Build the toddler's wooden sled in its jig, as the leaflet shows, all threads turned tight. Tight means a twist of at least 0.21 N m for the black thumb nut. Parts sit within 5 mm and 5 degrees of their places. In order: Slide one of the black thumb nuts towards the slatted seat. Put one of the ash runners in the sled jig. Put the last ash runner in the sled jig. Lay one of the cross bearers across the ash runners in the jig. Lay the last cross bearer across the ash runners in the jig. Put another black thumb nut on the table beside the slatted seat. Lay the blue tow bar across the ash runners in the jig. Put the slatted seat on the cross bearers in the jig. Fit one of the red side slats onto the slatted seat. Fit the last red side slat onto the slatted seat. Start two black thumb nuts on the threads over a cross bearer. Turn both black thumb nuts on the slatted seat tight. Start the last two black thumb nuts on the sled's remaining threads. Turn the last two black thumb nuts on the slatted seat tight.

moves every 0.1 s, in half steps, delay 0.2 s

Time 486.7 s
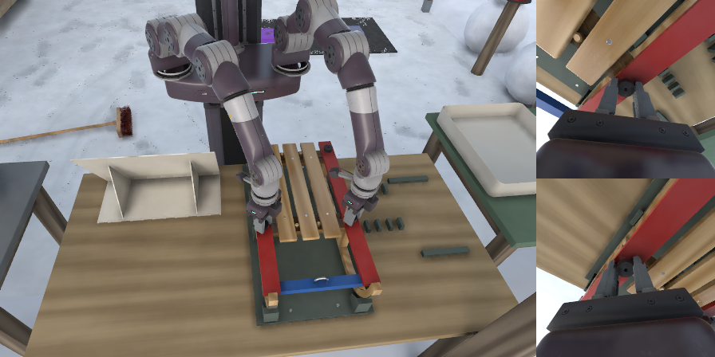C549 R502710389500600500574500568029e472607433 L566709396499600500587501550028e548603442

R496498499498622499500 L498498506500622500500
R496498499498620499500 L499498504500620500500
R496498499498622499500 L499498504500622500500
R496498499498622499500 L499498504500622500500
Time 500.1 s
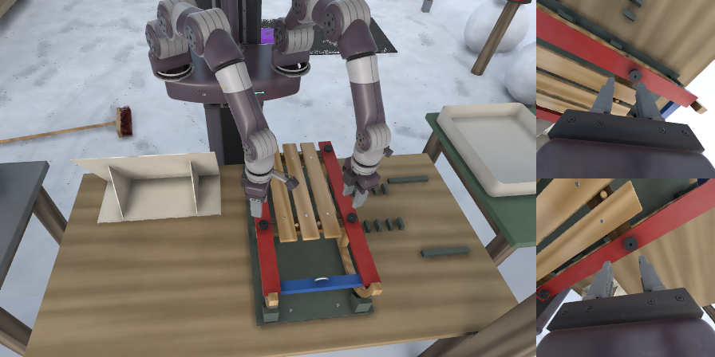C549 R498689396501600499477500403070e467586440 L563689404499600499541500409068e545582451

R485454519 L491456521503500500500
R494478508 L495480509
R498494503 L498492503
hold
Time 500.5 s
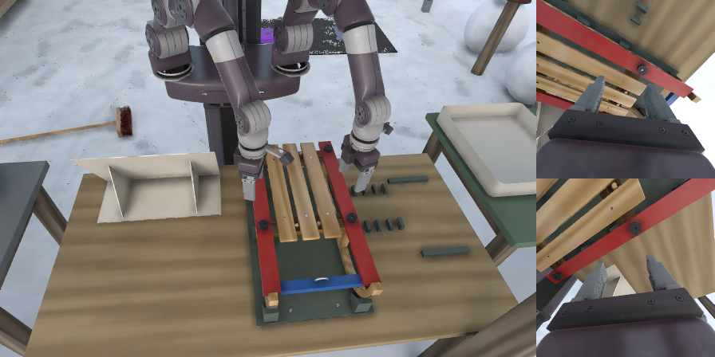C549 R495678399501600500477500403070e464578444 L562679408500600500541500409070e543575456

hold
hold
hold
R498498503 L496500502
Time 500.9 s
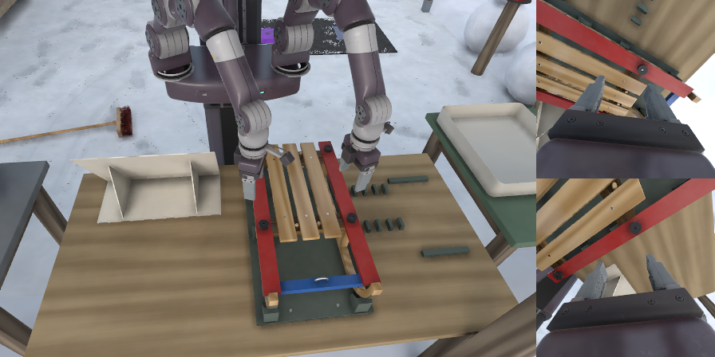C549 R495679399500600500477500403070e464578444 L562679408499600500541501409070e543575456

R499498502 L496500502
hold
hold
R498498503
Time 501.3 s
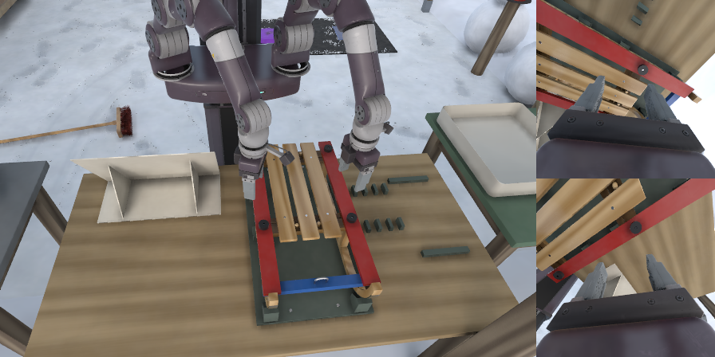C549 R495679399500600500477500403070e464578444 L561679408499600500541501409070e543575456

hold
hold
hold
hold
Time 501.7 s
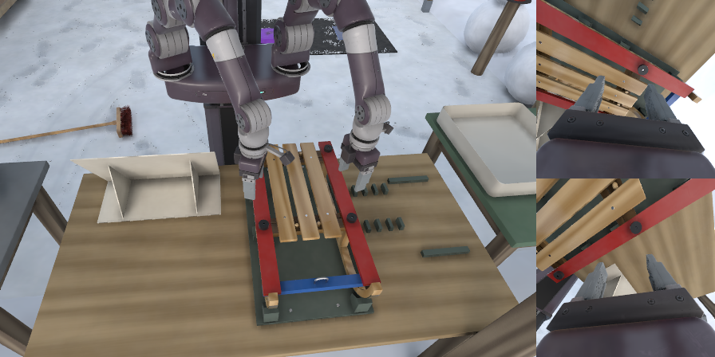C549 R495678400500600500477500403070e464578444 L561679408499600500541501409070e543575456

hold
hold
hold
hold
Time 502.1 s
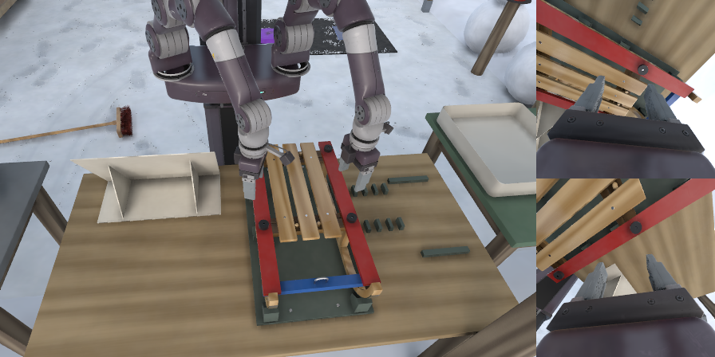C549 R495679400500600500477500403070e464578444 L561679408499600500541501409070e543575456

done
